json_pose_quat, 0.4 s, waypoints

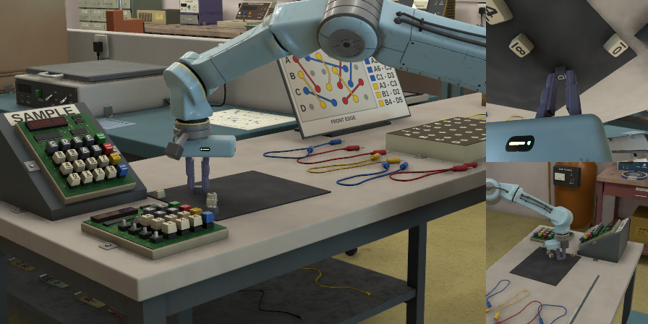R 407 -587 884, -4 -4 -100, 67 -74 1, 14. Camera 1334 548 1259, -66 -71 -23, -73 68 -2
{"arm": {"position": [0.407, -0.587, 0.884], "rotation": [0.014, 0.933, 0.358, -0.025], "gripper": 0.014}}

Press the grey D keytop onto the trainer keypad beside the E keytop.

{"arm": {"position": [0.418, -0.580, 0.910], "rotation": [0.015, 0.908, 0.418, -0.024], "gripper": 0.000}}
